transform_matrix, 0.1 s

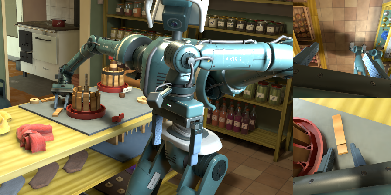R 172 -671 828, 42 52 -74, 78 -63 0, 40. L 410 430 1100, 0 0 -100, 0 -100 0, 110. Base. Camera 928 970 1446, -60 -75 -29, -79 61 6
right matrix: 0.467 0.776 0.425 0.172 0.579 -0.631 0.517 -0.671 0.669 0.004 -0.743 0.828; gripper: 0.040
left matrix: 1.000 0.001 0.000 0.410 0.001 -1.000 0.001 0.430 0.000 -0.001 -1.000 1.100; gripper: 0.110
base: 0.000 0.000 0.000

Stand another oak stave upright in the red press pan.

right matrix: 0.467 0.776 0.424 0.172 0.578 -0.631 0.517 -0.671 0.669 0.004 -0.744 0.828; gripper: 0.000
